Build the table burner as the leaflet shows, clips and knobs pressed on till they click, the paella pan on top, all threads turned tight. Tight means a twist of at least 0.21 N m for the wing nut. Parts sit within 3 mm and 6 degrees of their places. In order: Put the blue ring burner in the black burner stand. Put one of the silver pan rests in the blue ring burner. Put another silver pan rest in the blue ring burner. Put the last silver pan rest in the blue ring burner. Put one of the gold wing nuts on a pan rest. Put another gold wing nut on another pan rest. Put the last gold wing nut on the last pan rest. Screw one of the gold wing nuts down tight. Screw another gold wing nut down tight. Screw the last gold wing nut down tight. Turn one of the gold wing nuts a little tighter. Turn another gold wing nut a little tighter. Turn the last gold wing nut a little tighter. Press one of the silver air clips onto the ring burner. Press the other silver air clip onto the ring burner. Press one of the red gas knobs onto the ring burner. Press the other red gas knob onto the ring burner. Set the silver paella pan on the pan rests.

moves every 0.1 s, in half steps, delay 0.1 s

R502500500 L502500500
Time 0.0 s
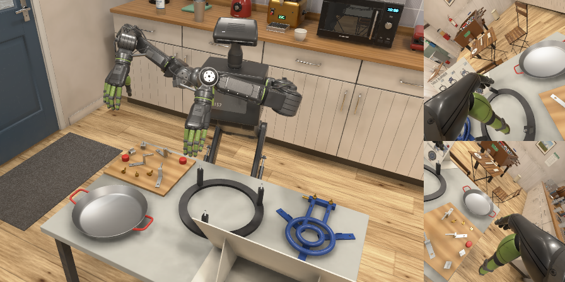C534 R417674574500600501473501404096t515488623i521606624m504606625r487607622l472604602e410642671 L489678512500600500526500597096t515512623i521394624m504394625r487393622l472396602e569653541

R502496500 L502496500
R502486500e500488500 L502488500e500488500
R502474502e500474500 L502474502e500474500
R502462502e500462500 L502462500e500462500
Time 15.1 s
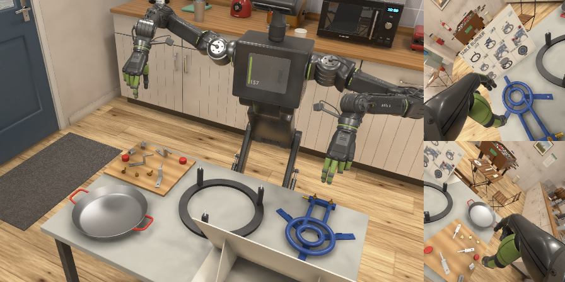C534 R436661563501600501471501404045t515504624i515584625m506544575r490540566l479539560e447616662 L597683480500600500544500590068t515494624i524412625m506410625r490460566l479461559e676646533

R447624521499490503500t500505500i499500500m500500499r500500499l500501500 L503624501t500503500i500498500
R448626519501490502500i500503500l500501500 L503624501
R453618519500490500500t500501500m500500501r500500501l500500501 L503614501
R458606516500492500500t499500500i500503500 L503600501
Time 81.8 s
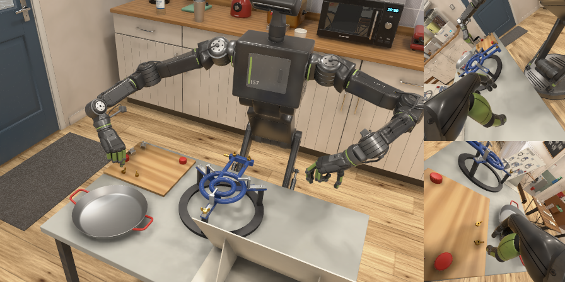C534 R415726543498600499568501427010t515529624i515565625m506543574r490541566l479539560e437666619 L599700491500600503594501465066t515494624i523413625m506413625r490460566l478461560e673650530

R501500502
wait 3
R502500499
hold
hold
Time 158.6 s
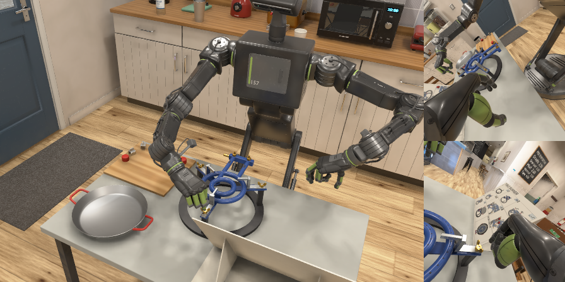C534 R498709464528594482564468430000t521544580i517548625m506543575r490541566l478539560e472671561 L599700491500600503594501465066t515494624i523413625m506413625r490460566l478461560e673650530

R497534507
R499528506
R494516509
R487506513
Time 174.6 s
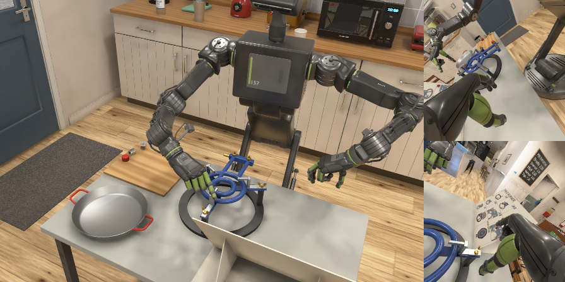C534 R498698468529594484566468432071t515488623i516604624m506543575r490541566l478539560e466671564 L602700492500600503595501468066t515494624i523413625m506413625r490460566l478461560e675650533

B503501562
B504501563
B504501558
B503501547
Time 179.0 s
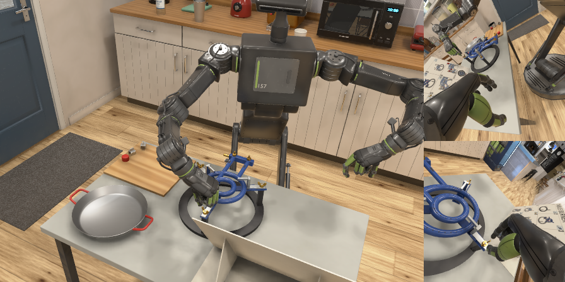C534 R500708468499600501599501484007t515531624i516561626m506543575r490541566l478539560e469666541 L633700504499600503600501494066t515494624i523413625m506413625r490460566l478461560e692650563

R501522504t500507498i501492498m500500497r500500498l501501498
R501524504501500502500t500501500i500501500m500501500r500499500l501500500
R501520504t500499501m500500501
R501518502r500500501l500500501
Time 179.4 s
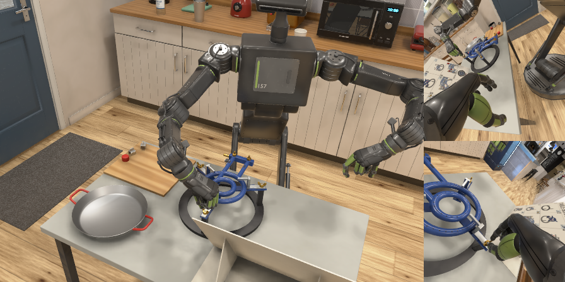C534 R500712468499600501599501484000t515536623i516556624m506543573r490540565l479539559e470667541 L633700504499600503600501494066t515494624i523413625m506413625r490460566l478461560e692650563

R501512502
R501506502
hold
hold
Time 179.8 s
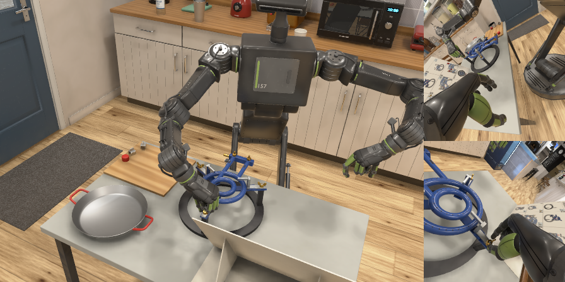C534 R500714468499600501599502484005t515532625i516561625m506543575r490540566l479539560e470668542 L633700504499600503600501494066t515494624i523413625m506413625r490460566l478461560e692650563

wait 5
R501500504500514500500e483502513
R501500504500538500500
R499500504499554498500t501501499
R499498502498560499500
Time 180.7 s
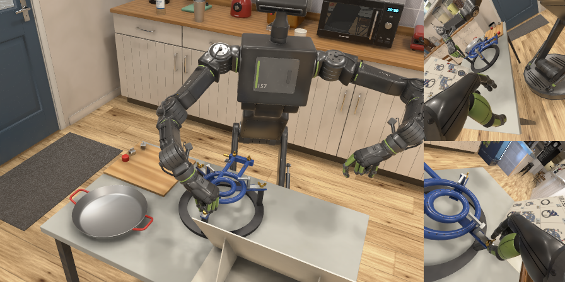C534 R500714469498600501596502472005t514532625i516561625m506543575r490540566l479539560e467669545 L633700503499600503600501494066t515494624i523413625m506413625r490460566l478461560e692650563

R501498502498562501500t504502499
R503500503499562498500
R501500504499560498500t505502500
R501498504500560500500
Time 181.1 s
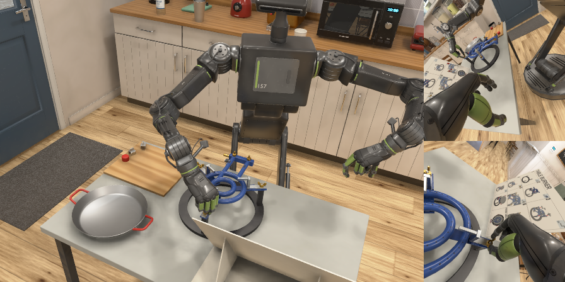C534 R500715468498600501574502433006t512532624i516561626m506543575r490540566l479539560e460673553 L633700504499600503600501494066t515494624i523413625m506413625r490460566l478461560e692650563

R503498503500562500500t506502500
R503500503498562501500t507502500i499498499
R503500503498560501500
R503500503499560498500t509503500
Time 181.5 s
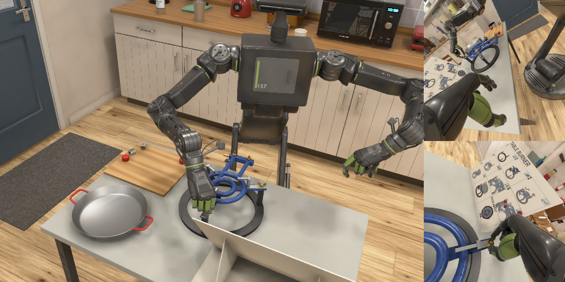C534 R500715469498600501537502407006t512532624i516562626m506543575r490540566l479539560e457675557 L633700504499600503600501494066t515494624i523413625m506413625r490460566l478461560e692650563

R502500501499562498500
R504500501500562500500t507502500
R505500503500562500500t505506499i501494499m500500499r500500499l500500499
R503500503500562500500t505510497i502490497m500500497r500500497l500500497
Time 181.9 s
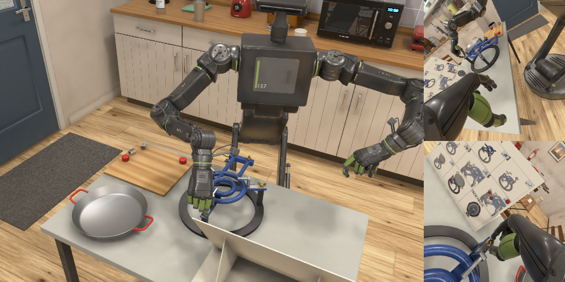C534 R500715468499600501494501400006t511532624i515562625m506543575r490540566l479539560e461679556 L633700504499600503600501494066t515494624i523413625m506413625r490460566l478461560e692650562

R502500501501564502500t506511497i502488496l501500497e540510472
R501500502501564502500t508509498i501490497m500500497r500500497
R501500502500554500500t509507499i500493498m500500497r500500497l501501498
R501500502500538500500t510507499i500493498m500500497l501500498
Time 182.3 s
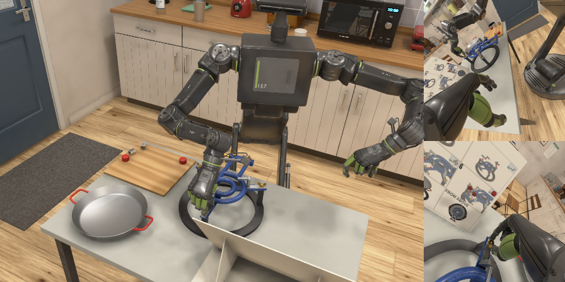C534 R500715468499600501451500413002t505535623i517559625m506543572r490540563l479539557e469681551 L633700504499600503600501494066t515494624i523413625m506413625r490460566l478461560e692650563

R501500504501526502500m500500497r500500497l500500498
R499500504502524501500t511505500i499495498m500500497r500500497l500500498
R499500504502524501500t512503501i499497499m500500497r500501498
R499500504502522499500t513501501i499498499l500501499
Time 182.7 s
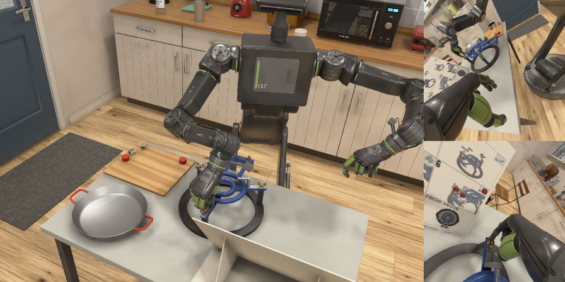C534 R501714468499600500433499426001t502535622i518559625m506544568r490540560l479540554e474682548 L633700503499600503600501494066t515494624i523413625m506413625r490460566l478461560e692650563

R499498502500492500500m500501500r500501501l500501501
Rm500500502l500500501
hold
hold
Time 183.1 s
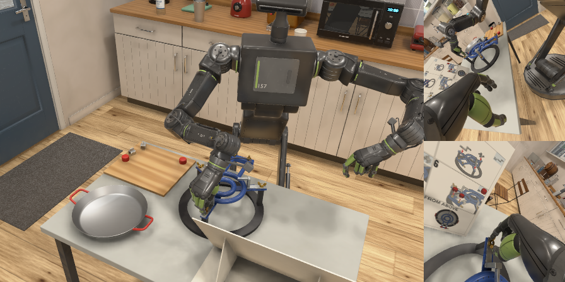C534 R501714468499600500434499425002t502534622i518559625m506544567r490541560l478541554e474682548 L633700504499600503600501494066t515494624i523413625m506413625r490460566l478461560e692650563

hold
R499498504500476500500t513505501i499495499
R499498504500448500500m500500499
R499498504500438500500t512503501i499497499m500500501r500500501l501500501
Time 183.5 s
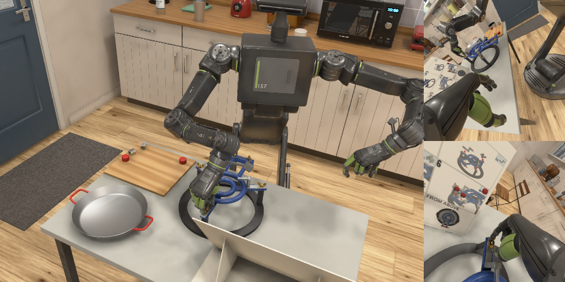C534 R501714468499600501439500421002t503534622i517559625m506544568r490541560l478540554e472682549 L633700503499600503600501494066t515494624i523413625m506413625r490460566l478461560e692650563

R499496504500442500500t510499501i499501500m500500502r500499503l500500502
R501484502500464500500t508496501i499504500m500501504r500498504l500500503
R503468503499486498500t506499500i499501500m500501504l500500503e483480499
R511440509498486499500t505500500i499500500m500500502r500500502
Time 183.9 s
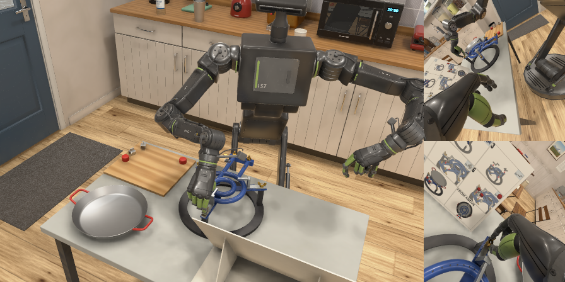C534 R500714469498600501474501403005t511532624i516561625m507544570r490540563l478540556e464680554 L633700504499600503600501494066t515494624i523413625m506413625r490460566l478461560e692650563

R518426518498472501500m500500502r500500502
R530432527501452502500t500501500l500499501
R541452534501438502500m500500502r500501501
R548466536500430500500
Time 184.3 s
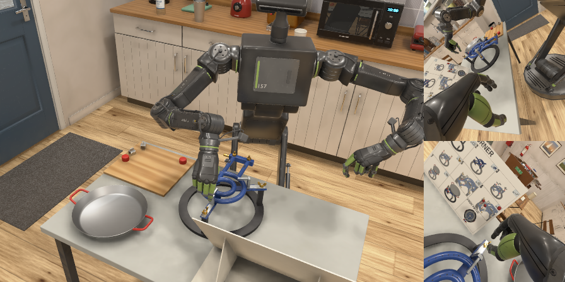C534 R505700472499600500496500400005t516532624i515561625m507544573r490539565l479540558e461674553 L633700504499600503600501494066t515494624i523413625m506413625r490460566l478461560e692650563

R548478538500430500500l500500501
R548488538500430500500
R548492538500428500500
R548496536500428500500
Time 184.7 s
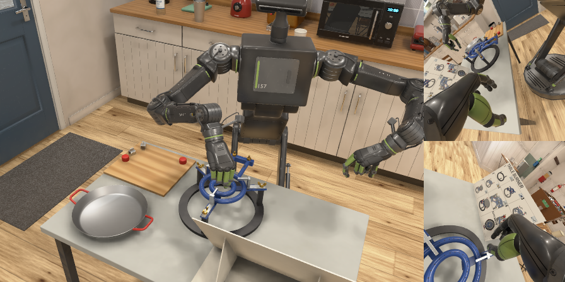C534 R515694479498600499546500411005t515533624i515561625m507544574r490541566l478539560e458672554 L633700504499600503600501494066t515494624i523413625m506413625r490460566l478461560e692650563

R548500536500428500500
R548504536502430499500
R548506536502430499500
R548508536500428500500
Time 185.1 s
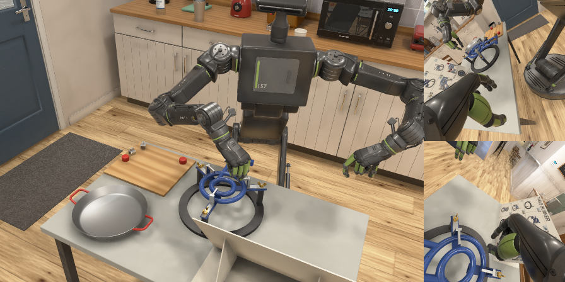C534 R526694487499600499585500447005t515533624i515561625m507544574r490541566l478539560e460671552 L633700504499600503600501494066t515494624i523413625m506413625r490460566l478461560e692650563

R548510536498428501500
R548514536500430500500
R546516537501430502500
R548520536501428502500
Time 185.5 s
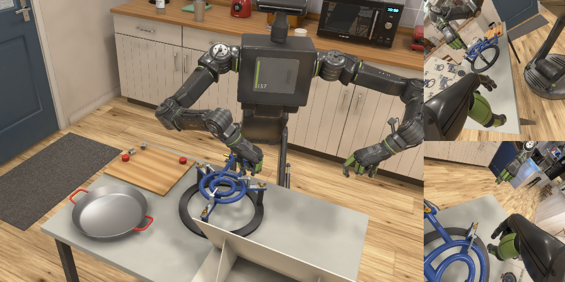C534 R536696494500600499600500498005t515533624i515561625m507544574r490541566l478539560e467672546 L633700504499600503600501494066t515494624i523413625m506413625r490460566l478461560e692650563

R547526534500430500500
R543534534500436500500
R535536527500446500500
R522536519500466500500
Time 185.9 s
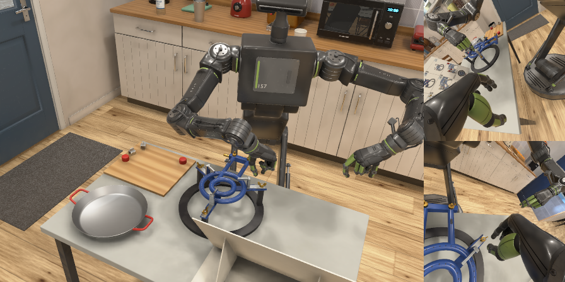C534 R547702502500600499588500548005t515533624i515561625m507544574r490541566l478539560e479673539 L633700504499600503600501494066t515494624i523413625m506413625r490460566l478461560e692650563

R511530509500484500500
R501518504
hold
R499502502
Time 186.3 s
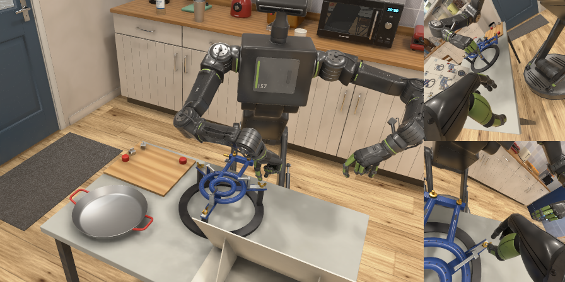C534 R550708504500600500579500562005t515533624i515561625m507544574r490541566l478539560e483675538 L633700504499600503600501494066t515494624i523413625m506413625r490460566l478461560e692650563

hold
hold
R500510500500498500500
R500520500
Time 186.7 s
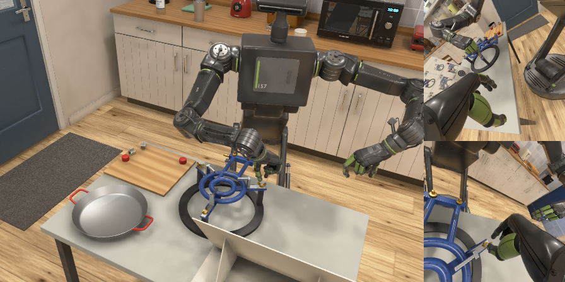C534 R550708504500600500579500562005t515533624i515561625m507544574r490541566l478539560e483675538 L633700504499600503600501494066t515494624i523413625m506413625r490460566l478461560e692650563

R500524500
R499522498501500502500
R500516500
R499512502
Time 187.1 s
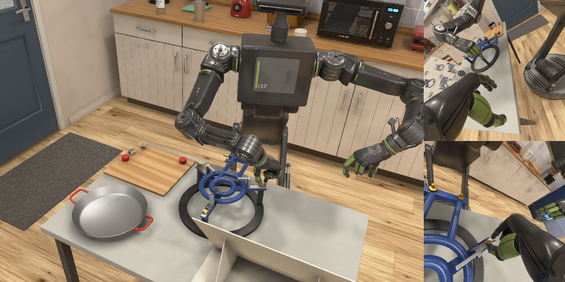C534 R550713503499600500578500562005t515533624i515561625m507544574r490541566l478539560e484677539 L633700504499600503600501494066t515494624i523413625m506413625r490460566l478461560e692650563

hold
hold
hold
R500500500499512498500
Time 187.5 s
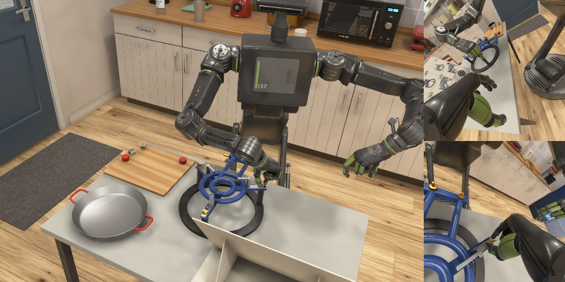C534 R550714504499600500578500562005t515533624i515561625m507544574r490541566l478539560e485677539 L633700504499600503600501494066t515494624i523413625m506413625r490460566l478461560e692650563

R501500502499536498500
R499500502500556500500e458512529
R499500502500560500500
R499500502499560498500
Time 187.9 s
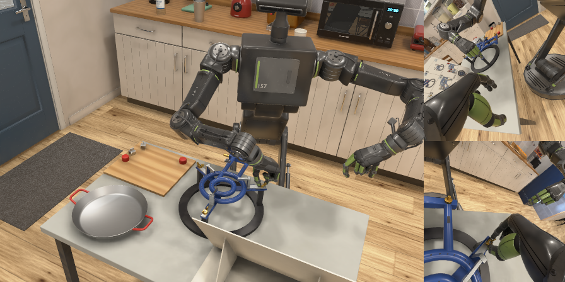C534 R550714503499600500591501542005t515533624i515561625m507544574r490541566l478539560e480679542 L633700504499600503600501494066t515494624i523413625m506413625r490460566l478461560e692650563

R499500502499560498500
R499500502499560498500
R498500501499562498500t505501501i500499500
R498500501500562500500
